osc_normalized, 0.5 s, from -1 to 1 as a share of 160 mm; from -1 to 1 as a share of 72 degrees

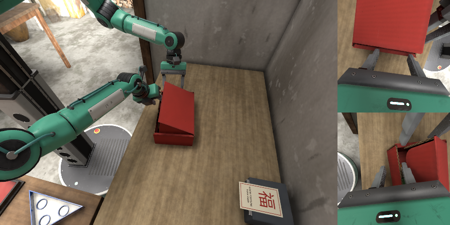R 492 25 61, 39 37 -84, 91 -2 41, 40. L 558 86 85, -1 -41 -91, -100 2 0, 70. Base. Camera 596 -500 633, -7 62 -78, 100 7 -3

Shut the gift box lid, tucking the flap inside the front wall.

[-0.028, 0.000, -0.018, 0.000, 0.000, 0.000, 0.27, 0.047, 0.040, 0.214, 0.000, -0.003, 0.000, 0.29, 0.000, 0.000, 0.000]
